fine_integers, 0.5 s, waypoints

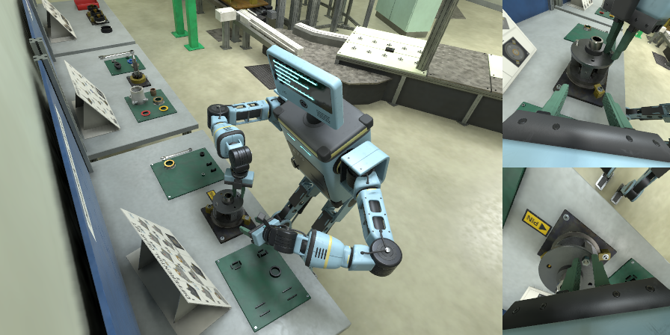R 451 5 131, 1 0 -100, -78 62 -1, 21. L 483 155 123, 12 -85 -51, -99 -14 0, 64. Base. Camera 900 770 1134, -40 -60 -69, -86 51 5
45104,540,13103,-13578,28244,-34,2115,48254,15482,12253,17227,-14939,9799,6416,0,0,0

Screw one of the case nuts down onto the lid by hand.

45095,561,13087,-13539,28270,-22,15,48240,15487,12201,17229,-14936,9796,6416,54,-12,8
